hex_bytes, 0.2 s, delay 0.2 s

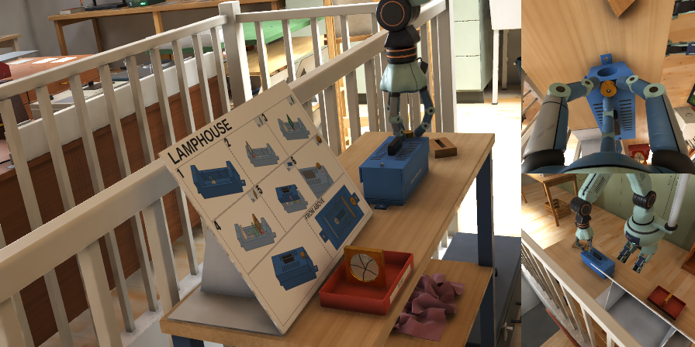R 256 428 1395, 1 100 -1, 38 -1 -92, 29, tips 0 -23 147, 19 11 147, -20 12 147. Base. Camera 521, -4 33 94, 99 13 0

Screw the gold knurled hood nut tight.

8008008008037FF6DACBF800800800800800800800800800800800800
